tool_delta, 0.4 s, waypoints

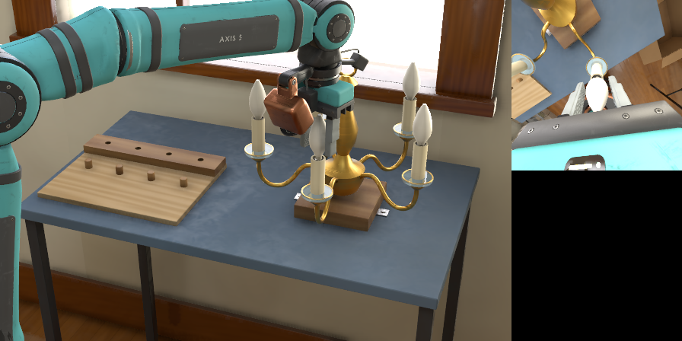R 99 689 1309, 0 100 0, 74 0 -67, 44. Base. Camera 912, -1 49 87, 100 1 0

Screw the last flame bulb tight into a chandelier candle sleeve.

R501501499500500427500 B500500500
